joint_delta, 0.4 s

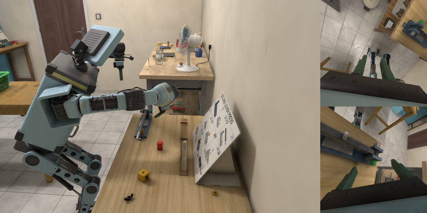R joints 131 15 -110 65 -28 76 14, 539 0 84, -45 55 -70, -18 71 68, 97. L joints 141 71 -77 131 -60 98 -114, 354 268 209, 0 -19 -98, 0 -98 19, 39. Torso joints 323. Base. Camera 352 -1320 732, 15 89 -43, 98 -18 -1

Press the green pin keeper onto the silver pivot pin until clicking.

R598473476635340432425500 B500500500
